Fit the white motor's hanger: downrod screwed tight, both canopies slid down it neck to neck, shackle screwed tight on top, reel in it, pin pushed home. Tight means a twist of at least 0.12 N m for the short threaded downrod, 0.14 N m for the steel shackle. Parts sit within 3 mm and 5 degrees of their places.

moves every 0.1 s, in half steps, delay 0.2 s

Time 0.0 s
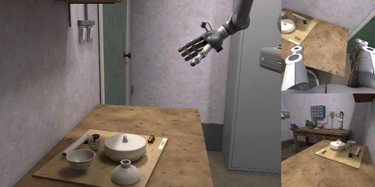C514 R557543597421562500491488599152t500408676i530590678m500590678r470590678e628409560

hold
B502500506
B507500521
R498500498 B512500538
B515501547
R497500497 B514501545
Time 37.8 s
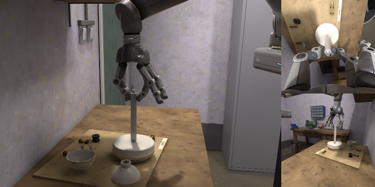C514 R493563491503600499596497471017t500477676i530600675m500518678r470599675e579463458

R500498502500392500500
R500498502500388500500t500499500i500510494m500503500r500510494
R500500502500388500500i500515491m500502500r500518488
R500500500500390500500i500519487m500502500r500518488
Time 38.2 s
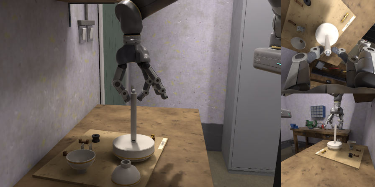C514 R493563491503600501592497539025t500474676i530600675m500522678r470599675e578455464

R500498500500390500500i500514489r500513490
R500498500500390500500i500509492r500509493
R498500500500390500500i500508493r500505496
R498500500500390500500i500508493
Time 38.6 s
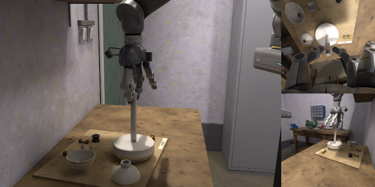C514 R493563492501600503529496596027t500474676i530617663m500524678r470619662e578446472

R500498500500390500500i500505496e496472540
R500498500500390500500i500502498r500502498
R500500500500390500500
R500500500500390500500
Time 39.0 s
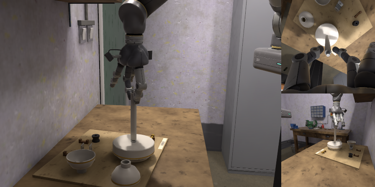C514 R493563492498600503447496585028t500474676i530624657m500524678r470624658e577439482

R500498500500390500500
R500498500500390498500
R500500500500390498500
R500502500500390500500
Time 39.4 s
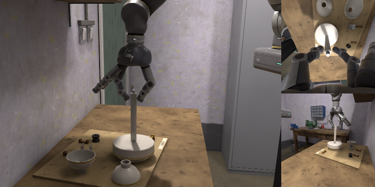C514 R493563491496600501401496515028t500474676i530624657m500524678r470625657e575434493

R500500500498390500500
R502498500500390498500e488500541
R500498502500390500500
R500500500500390500500
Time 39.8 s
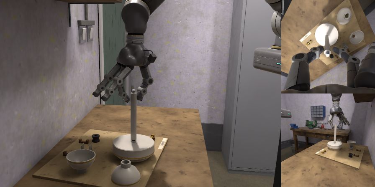C514 R493563491497600498425496434028t500474676i530625657m500524678r470625657e572433504

R500500500500390500500
R500502500500390498500
R502500500500390498500
R500500500500390500500
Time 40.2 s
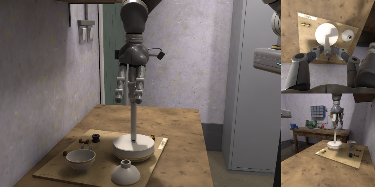C514 R493562491499600497501497400028t500474676i530625657m500524678r470625657e569433513

R500500502500390500500e491508524
R500500502500396500500
R500500500500418500500
R500500500500444500500
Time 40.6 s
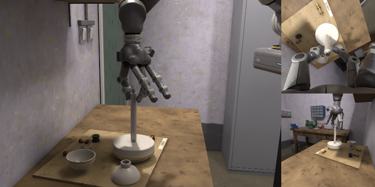C514 R493563491503600498576497436028t500474676i530625657m500525678r470625657e567435520

R502500500500472500500
R502500500500492500500
R500500500
hold
